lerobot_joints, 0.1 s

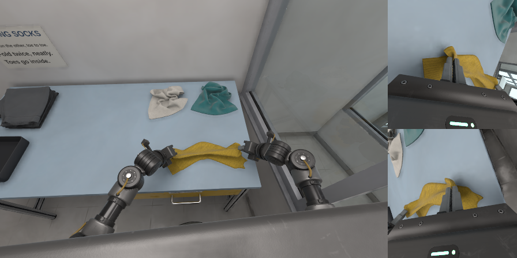R joints -1 18 4 92 -51 -40 73, 492 -273 868, 54 35 -77, -19 -84 -51, 2. L joints 5 6 -28 91 -15 -51 66, 503 56 868, 53 -35 -77, 19 -84 51, 4. Torso joints 940. Base. Head -6 56. Camera 121 -8 1624, 55 -6 -83, -10 -99 0
{"right_j1.pos": -0.8, "right_j2.pos": 17.8, "right_j3.pos": 3.8, "right_j4.pos": 91.9, "right_j5.pos": -50.9, "right_j6.pos": -39.5, "right_j7.pos": 73.5, "right_grip.pos": 2, "left_j1.pos": 4.7, "left_j2.pos": 6.5, "left_j3.pos": -28.3, "left_j4.pos": 90.9, "left_j5.pos": -15.0, "left_j6.pos": -51.0, "left_j7.pos": 66.4, "left_grip.pos": 3, "t1.pos": 940.2, "forward.pos": 0.0, "left.pos": 0.0, "turn_left.pos": 0.0, "pan.pos": -5.9, "tilt.pos": 56.1}

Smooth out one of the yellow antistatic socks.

{"right_j1.pos": -2.2, "right_j2.pos": 17.9, "right_j3.pos": 4.2, "right_j4.pos": 90.8, "right_j5.pos": -50.4, "right_j6.pos": -36.7, "right_j7.pos": 72.0, "right_grip.pos": 3, "left_j1.pos": 3.1, "left_j2.pos": 7.0, "left_j3.pos": -28.4, "left_j4.pos": 90.5, "left_j5.pos": -14.4, "left_j6.pos": -48.1, "left_j7.pos": 66.1, "left_grip.pos": 0, "t1.pos": 940.2, "forward.pos": -0.1, "left.pos": 0.0, "turn_left.pos": 0.0, "pan.pos": -6.0, "tilt.pos": 56.1}
